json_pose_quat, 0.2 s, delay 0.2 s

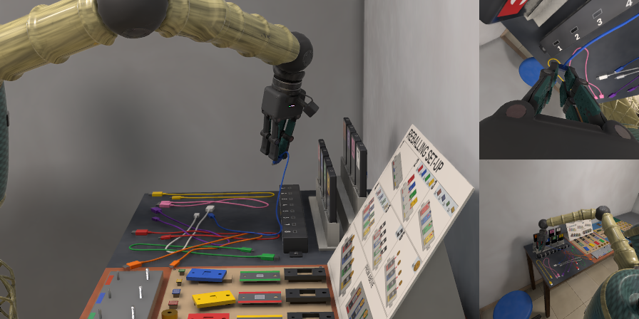R 778 -207 124, -11 27 -96, -92 -39 -1, 15. Base. Camera 284 -1889 521, 23 94 -23, 97 -24 -3
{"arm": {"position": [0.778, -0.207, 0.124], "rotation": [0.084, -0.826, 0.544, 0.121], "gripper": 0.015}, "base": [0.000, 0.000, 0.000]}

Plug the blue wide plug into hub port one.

{"arm": {"position": [0.781, -0.204, 0.125], "rotation": [0.023, -0.895, 0.443, 0.040], "gripper": 0.000}}
